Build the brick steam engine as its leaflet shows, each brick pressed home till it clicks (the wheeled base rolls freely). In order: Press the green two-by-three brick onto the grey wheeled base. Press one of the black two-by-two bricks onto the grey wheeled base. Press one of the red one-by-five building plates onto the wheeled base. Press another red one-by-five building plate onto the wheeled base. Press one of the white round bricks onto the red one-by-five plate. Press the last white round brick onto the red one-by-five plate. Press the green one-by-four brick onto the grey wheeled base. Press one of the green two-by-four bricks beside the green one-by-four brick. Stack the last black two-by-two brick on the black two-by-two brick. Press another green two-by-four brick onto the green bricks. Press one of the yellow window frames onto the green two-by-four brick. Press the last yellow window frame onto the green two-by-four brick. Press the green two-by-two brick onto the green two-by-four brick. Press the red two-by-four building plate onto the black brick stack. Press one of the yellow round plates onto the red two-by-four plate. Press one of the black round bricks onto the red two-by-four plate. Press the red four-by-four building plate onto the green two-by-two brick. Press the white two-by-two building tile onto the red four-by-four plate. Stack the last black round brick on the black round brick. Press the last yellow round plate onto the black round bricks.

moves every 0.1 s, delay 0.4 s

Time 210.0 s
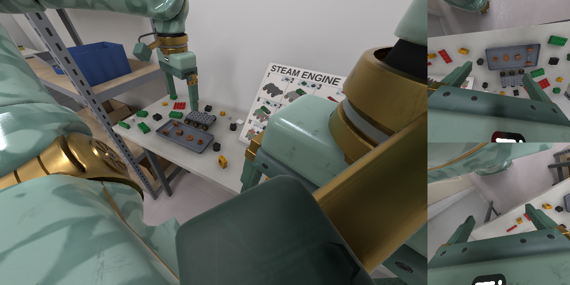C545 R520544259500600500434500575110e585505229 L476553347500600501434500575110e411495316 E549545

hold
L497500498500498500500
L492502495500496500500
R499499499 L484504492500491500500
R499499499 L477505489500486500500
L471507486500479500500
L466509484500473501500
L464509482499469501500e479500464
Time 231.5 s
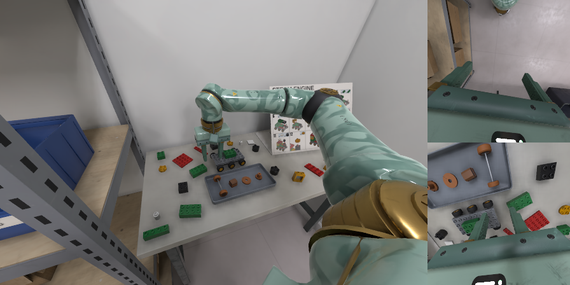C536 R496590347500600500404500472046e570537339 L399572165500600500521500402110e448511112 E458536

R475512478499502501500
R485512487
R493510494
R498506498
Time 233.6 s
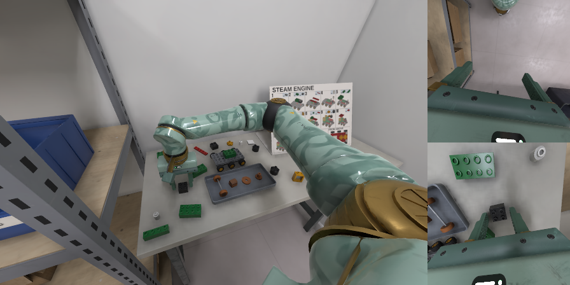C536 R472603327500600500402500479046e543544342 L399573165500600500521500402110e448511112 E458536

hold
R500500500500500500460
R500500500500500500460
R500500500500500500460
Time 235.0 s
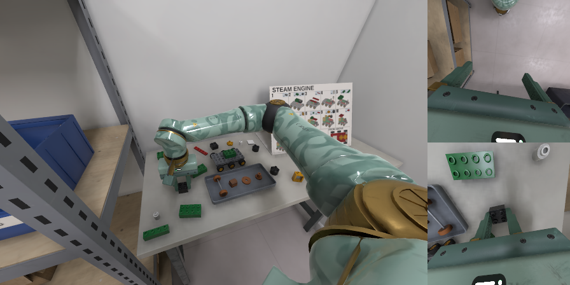C536 R472605327500600500402500479030e543545342 L399573165500600500521500402110e448511112 E458536

R504482503500505500500
R509476506500509500500
R519474513500516500500
R528476521500522500500
R535481525500526499500
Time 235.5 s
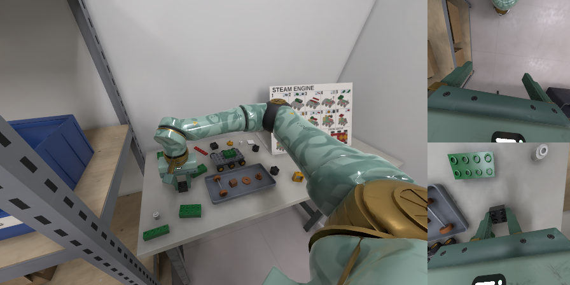C536 R472604327500600500402500479030e543544342 L399573165500600500521500402110e448511112 E458536

R536486526500527499500
R536489527500529499500
R536491527500530499500
R536493526501530499500
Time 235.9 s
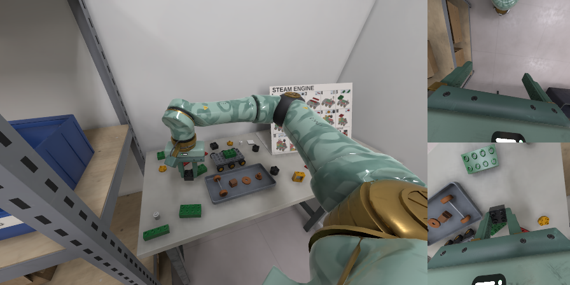C536 R480593333499600500400499502030e553540342 L399573165500600500521500402110e448511112 E458536

R537494527501530500500
R537494527500529500500
R537494527500529499500
R538496528501527499500
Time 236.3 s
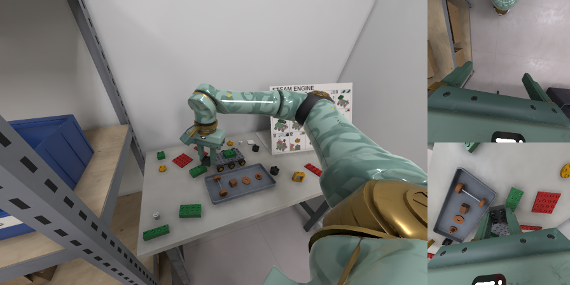C536 R495588344500600500410500543030e568539339 L399573165500600500521500402110e448511112 E458536

R537498528501525499500
R531504523500520499500
R524510517500514500500
R513513509501507500500
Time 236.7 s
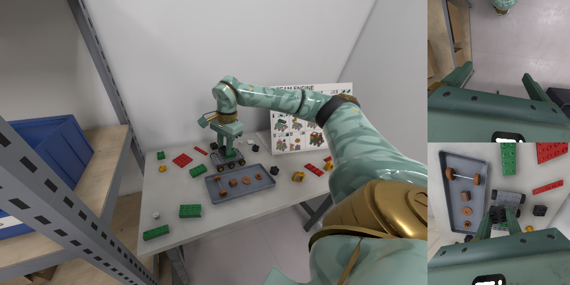C536 R511586356500600500437500578030e580539335 L399572165500600500521500402110e448511112 E458536

R505511503501503500500
R501506500
hold
R500500500
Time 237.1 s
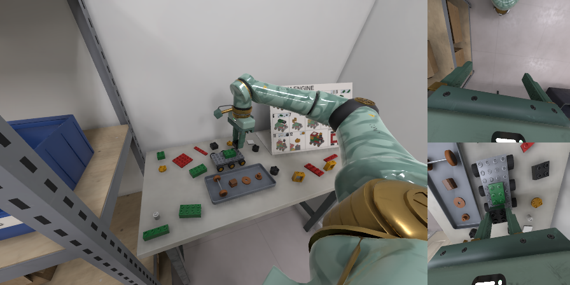C536 R524587365500600499462500592030e588541331 L399572165500600500521500402110e448511112 E458536

hold
R499501500
R499505500
R498509500
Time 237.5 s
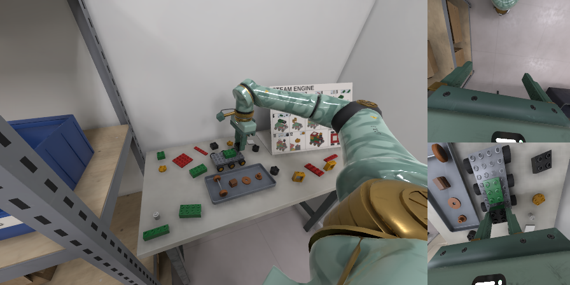C536 R526591367500600500466500594030e589542331 L399572165500600500521500402110e448511112 E458536

R498511499
R498511499
R499507499
R500504499
R500503498
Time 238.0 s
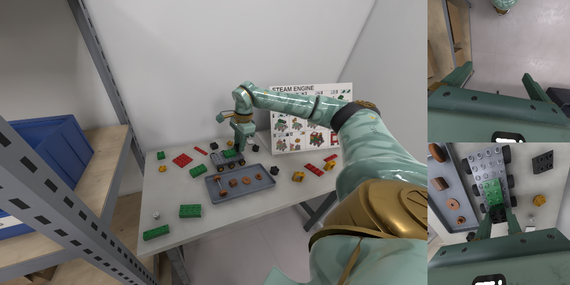C536 R525593367500600500466500594030e588542331 L399573165500600500521500402110e448511112 E458536

R500503498
R500504499
R501507499
R501509500
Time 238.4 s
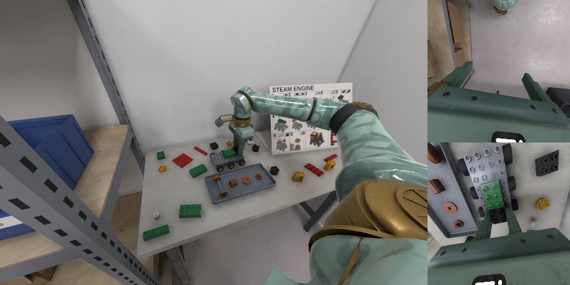C536 R525596367500600500466500594030e588543331 L399572165500600500521500402110e448511112 E458536

R501509500
hold
R502508500
hold
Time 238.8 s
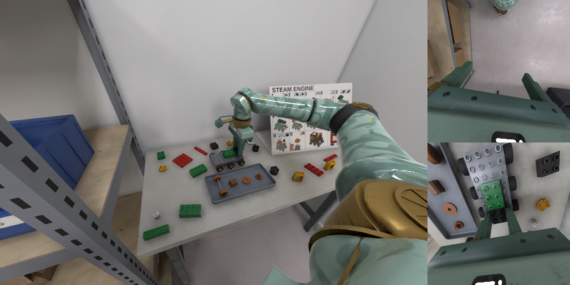C536 R525597367499600501466499594030e588543331 L399573165500600500521500402110e448511112 E458536

hold
R502504500
R502501500500500499510
R501500500
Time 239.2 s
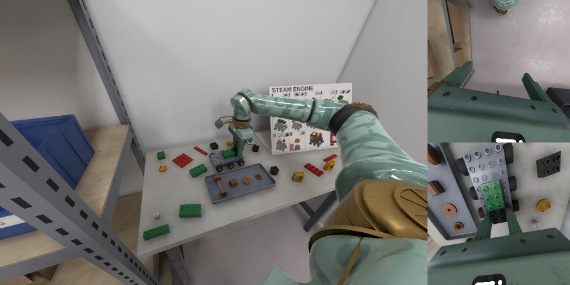C536 R524598367499600500466499594030e588543331 L399573165500600500521500402110e448511112 E458536

R500497499
R500494499
R501489500
R506482499500502500500
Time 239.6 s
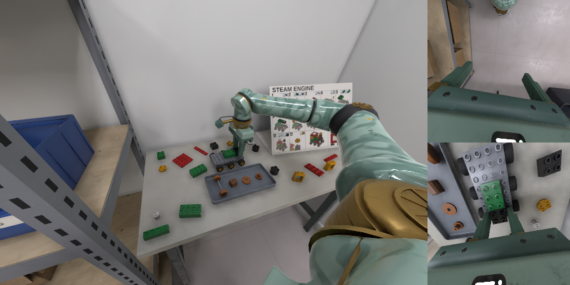C536 R525598367499600500466500594040e588543331 L399573165500600500521500402110e448511112 E458536

R514477495500505500540
R530482488500510500540
R544491483499514499540
R552498481499518500520
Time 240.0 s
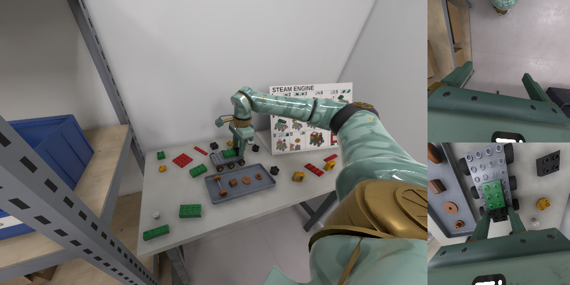C536 R525595367500600501466499594040e588543331 L399572165500600500521500402110e448511112 E458536

R554502480500521500500e540506461
R555503481500522499500e535509460
R555503484499523499500e530511460
R555504488499524500500e525508460
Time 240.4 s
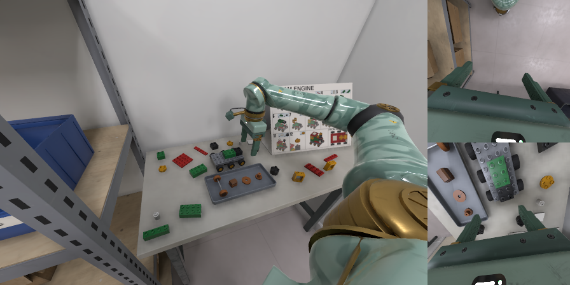C536 R537588362500600500479499598082e598542324 L399573165500600500521500402110e448511112 E458536

R555505492500525500500
R556504498500525499500
R556503503500525499500
R555504508500524499500e507504481
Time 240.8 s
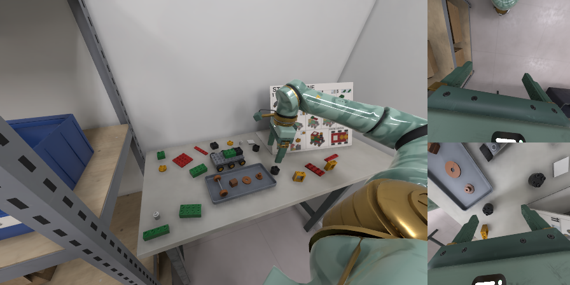C536 R560589355500600501511499599094e614545306 L399572165500600500521500402110e448511112 E458536

R555504512500524499500e504505488
R554504516500524499500e501502497
R554503520500523499500e499499503
R554504522500521499500e496498511
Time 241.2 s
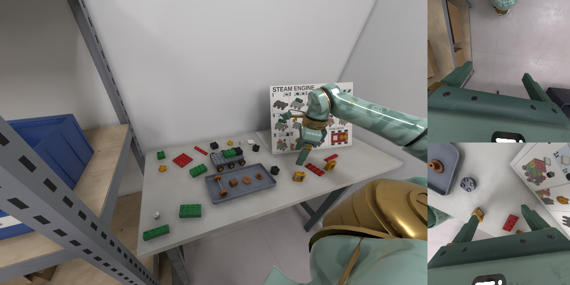C536 R584591353500600500546500589094e621546292 L399572165500600500521500402110e448511112 E458536

R552506522500519499500e495497513
R544509518501515499500e495499515
R534511514501511499500e494503514
R521511510501507499500
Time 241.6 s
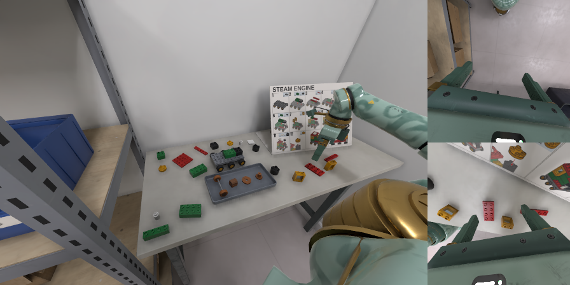C536 R607593360499600500574501567094e622547289 L399572165500600500521500402110e448511112 E458536

R510510506501504498500
R504506502
hold
R500500501500500500500
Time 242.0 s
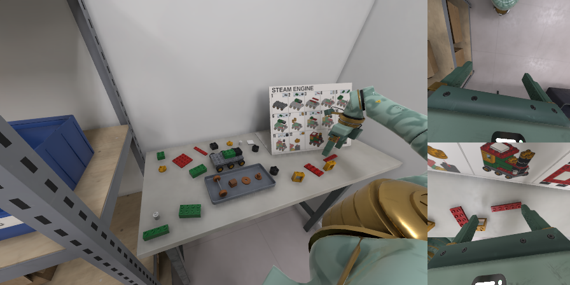C536 R626597367499600499587501548094e619547296 L399572165500600500521500402110e448511112 E458536

hold
hold
R500504498
R500510498
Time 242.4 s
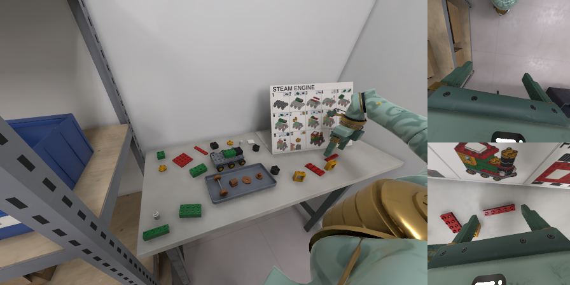C536 R629599368500600500589500545094e619548296 L400572165500600500521500402110e449510112 E458536

R500513498
R500514498
R501510499
R501506500
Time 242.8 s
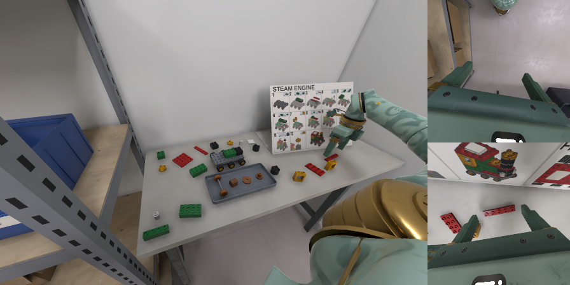C536 R629600368500600500589500545094e619548296 L400572165500600500521500402110e449510112 E458536

hold
hold
R500499499500500500460
R500500499500501500460
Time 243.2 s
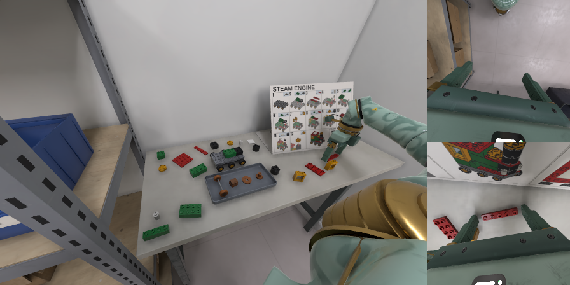C536 R629605368500600500589500545094e619550296 L400572165500600500521500402110e449510112 E458536

R500500500500501500460
R500500500500500500490
R500500500500500500490
R500500500500500500490
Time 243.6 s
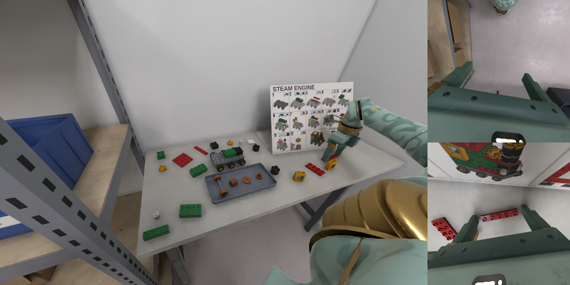C536 R629606368500600500589500545088e619550296 L400572165500600500521500402110e449510112 E458536

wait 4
R500495499
R500489500
R499478500
R497468500e500492501
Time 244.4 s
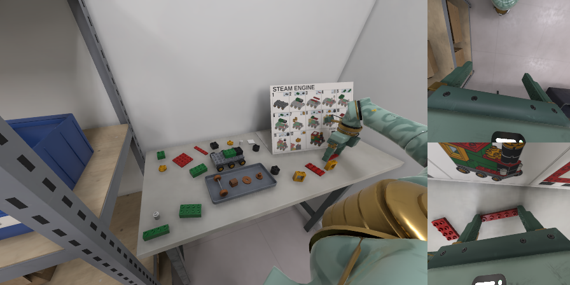C536 R629606368500600500589500545079e619550296 L400572165500600500521500402110e449510112 E458536

R490456500500501500500
R481449501
R468450501
R456456502499501500500e496478508
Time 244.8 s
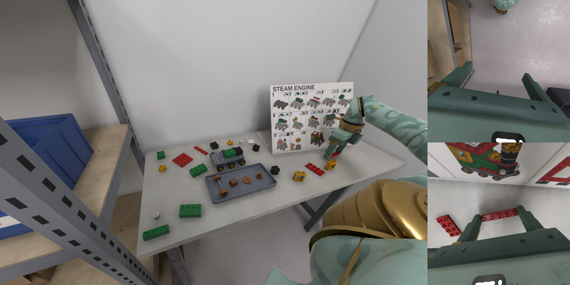C536 R629601368500600500590500545079e619548296 L400572165500600500521500402110e449510112 E458536

R446468502499502500500e495482509
R440480502500502500500e493493513
R436490503e490498518
R435496503500502501500e488499520
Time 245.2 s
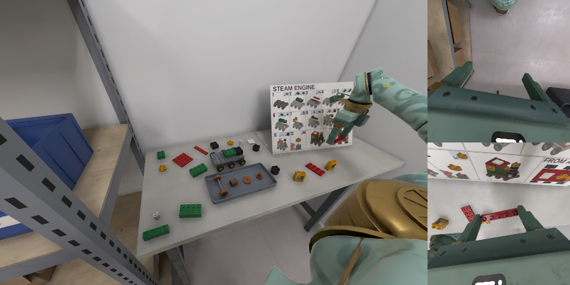C536 R621581368500600501590500544079e619541297 L400571165500600500521500402110e449510112 E458536

R435499502e485502524
R435500502500502501500e481507529
R434500502
R435500502500502501500
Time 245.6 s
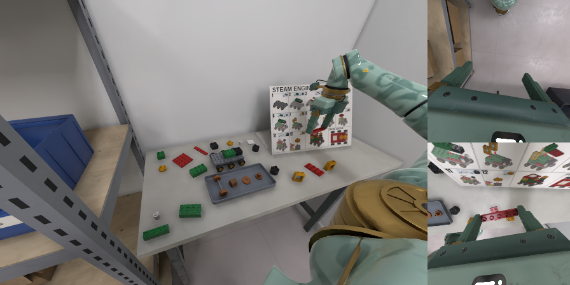C536 R596572369501600501591499542079e616537302 L399572165500600500521500402110e448511112 E458536

R435501502
R436502502500501500500
R436505502500502500500
R437510502e460506528
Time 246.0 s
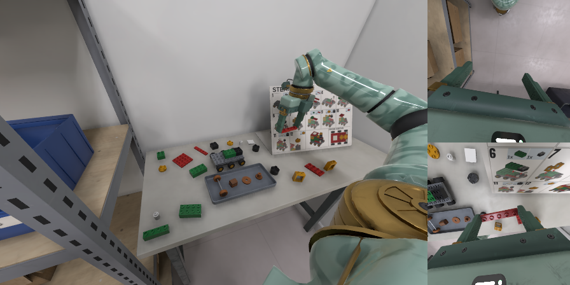C536 R572571370501600500592499539079e608539314 L399572165500600500521500402110e448511112 E458536

R442519502500501501500e465506521
R448527502
R465533501500501501500
R482534501
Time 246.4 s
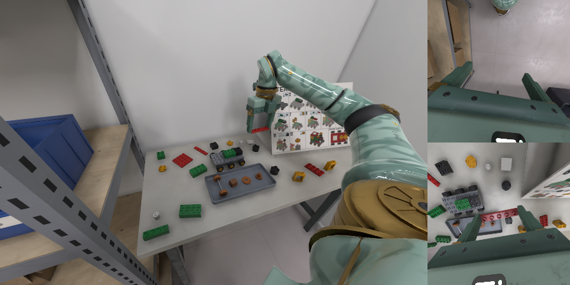C536 R540573371501600500593499536079e593543328 L399572165500600500521500402110e448511112 E458536

R494527500
R499517500
R501507500
hold
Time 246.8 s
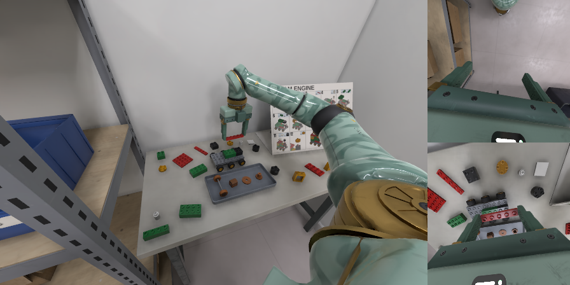C536 R519583372501600499594499535079e579547336 L399572165500600500521500402110e448511112 E458536

hold
R500500500
hold
R500503499
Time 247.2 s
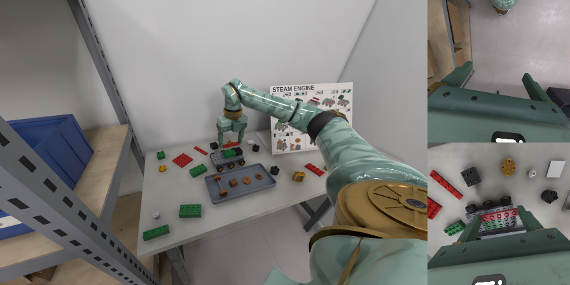C536 R517591372500600500594500535079e578550336 L399572165500600500521500402110e448511112 E458536

R499507497
R499510497
R499510497
R500509497
R500506498
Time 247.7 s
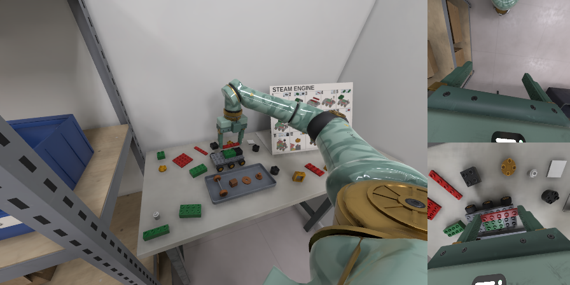C536 R517592372500600500594500535079e578550336 L399572165500600500521500402110e448511112 E458536

R500504499
R500502499
R501503500
R501506500
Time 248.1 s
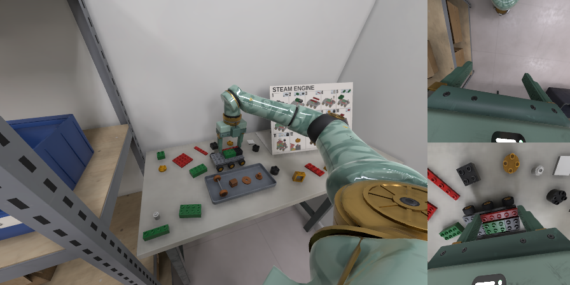C536 R517596370500600500594500535079e579552335 L399572165500600500521500402110e448511112 E458536

R500508500
R500509500
R501509500
hold
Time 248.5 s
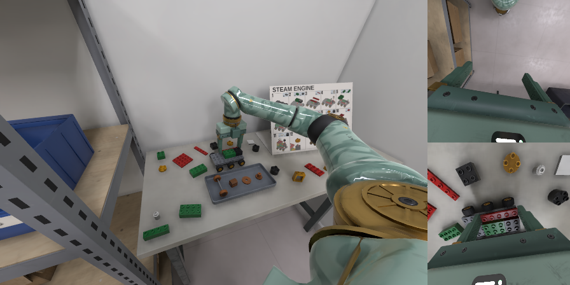C536 R517597371500600500594500535079e579552335 L399572165500600500521500402110e448511112 E458536

hold
R501505500
R502501500500500498510
R502500500500500498509
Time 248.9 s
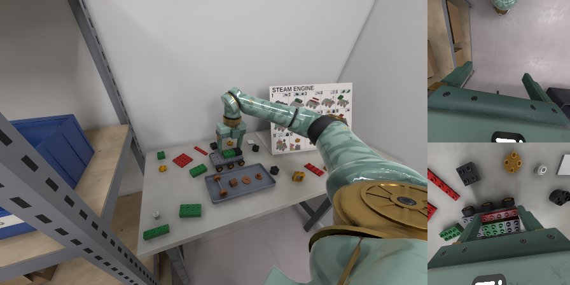C536 R516598371499600500594501534079e579553335 L399572165500600500521500402110e448511113 E458536

R501499500
R500495500
R500491500
R500492500
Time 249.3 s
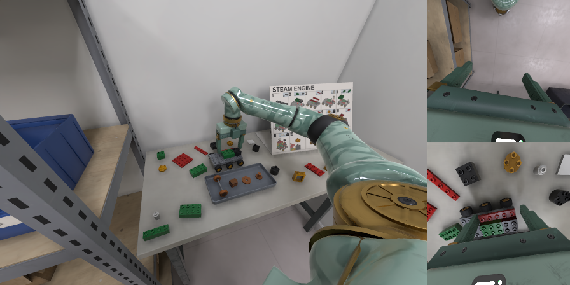C536 R517598370499600499594501534089e579553335 L399572165500600500521500402110e448511112 E458536

hold
hold
R501499500
R501499500501500500460
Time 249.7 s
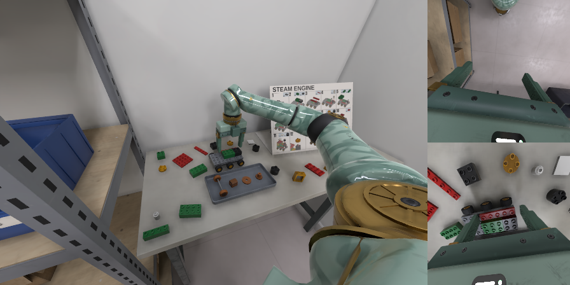C536 R517595370500600500594500534088e579552335 L399572165500600500521500402110e448511112 E458536

R500499500501500500460
R500500500500500500460
R500500500500500500486
hold
hold
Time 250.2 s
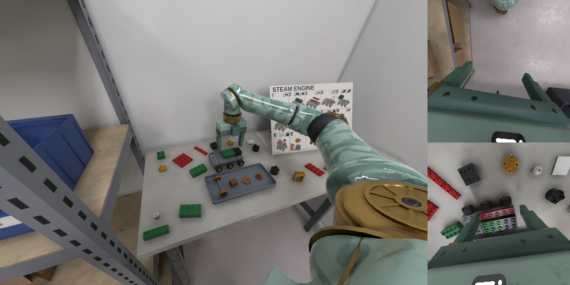C536 R517595371501600500594499534082e579551335 L399572165500600500521500402110e448511112 E458536

R500501499
R500503499
R501504500
R501505500
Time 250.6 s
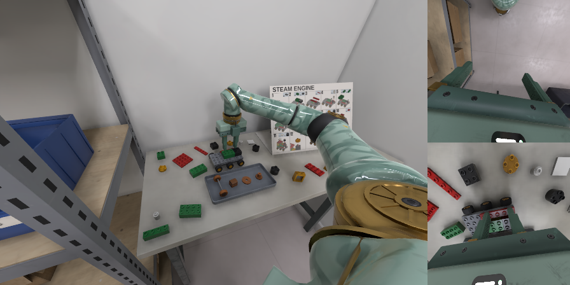C536 R516595371501600500594499535038e579552335 L399572165500600500521500402110e448511112 E458536

R501507500
R500508500499500500500
R501509500
R501509500
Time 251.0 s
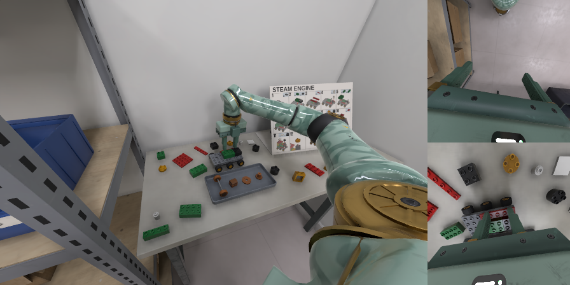C536 R516596371500600500594499534038e579552335 L399572165500600500521500402110e448511112 E458536

hold
hold
hold
R501503500
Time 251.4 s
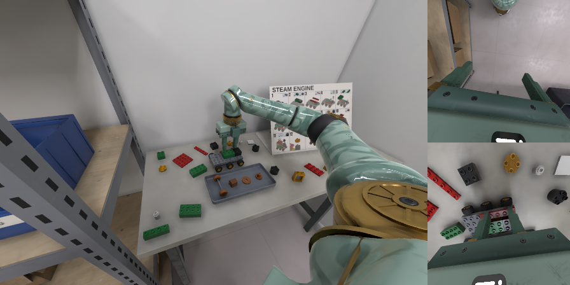C536 R516596371499600500594501534038e579552336 L399572165500600500521500402110e448511113 E458536

R501497500
R501493500
R499489500501501500540
R491487502501507500540
